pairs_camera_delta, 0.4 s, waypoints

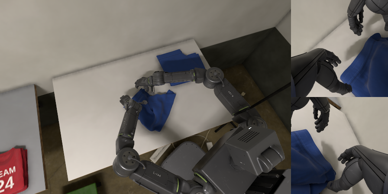R -21 -54 1135, -1 40 91, -92 -36 15, 57, tips 13 4 104, 17 74 105, 3 74 105, -11 75 102, -23 75 92. L -107 42 1091, -1 39 92, 54 78 -33, 58, tips 13 -4 105, 17 -74 105, 3 -74 105, -11 -75 102, -23 -73 92. Base. Camera 1080, 1 -40 -92

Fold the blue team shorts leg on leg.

R: position x=-2 y=+4 z=+7 rotation rx=+0.3 ry=-0.5 rz=-0.3 grip=-24 thumb thumb_x=+1 thumb_y=+14 thumb_z=-1 index index_x=+0 index_y=-8 index_z=+0 middle middle_x=+0 middle_y=-3 middle_z=-1 ring ring_x=+0 ring_y=-4 ring_z=+0 little little_x=+0 little_y=-3 little_z=+0 | L: position x=-1 y=+2 z=+8 rotation rx=-0.2 ry=+0.3 rz=+0.2 grip=-23 thumb thumb_x=+1 thumb_y=-12 thumb_z=-1 index index_x=+0 index_y=+8 index_z=+0 middle middle_x=+0 middle_y=+3 middle_z=+0 ring ring_x=+0 ring_y=+3 ring_z=+0 little little_x=+0 little_y=+0 little_z=-1
